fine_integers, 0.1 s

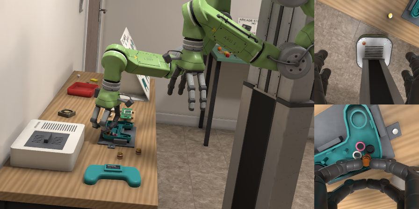R 478 -126 834, 6 -6 -100, 71 70 0, 8, tips 18 -12 130, 18 12 130, -18 6 130, -18 -6 130. L 302 100 1015, 0 0 -100, 0 -100 0, 126, tips 18 74 147, 18 -74 147, -18 -74 147, -18 74 147. Base. Camera 902 1205 1380, -40 -87 -30, -92 38 11
47798,-12594,83403,11866,28215,-555,777,1842,-1204,13039,1842,1172,13037,-1842,625,13028,-1842,-623,13030,30229,10015,101548,31411,3,-25,12610,1842,7401,14657,1842,-7409,14653,-1842,-7409,14653,-1842,7409,14653,0,0,0

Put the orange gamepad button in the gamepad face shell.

47805,-12588,83245,11869,28213,-548,0,1842,-997,12926,1842,811,12854,-1842,277,12864,-1842,-276,12866,30235,10022,101550,31407,3,-26,12610,1842,7401,14657,1842,-7409,14653,-1842,-7409,14653,-1842,7409,14653,13,1,1
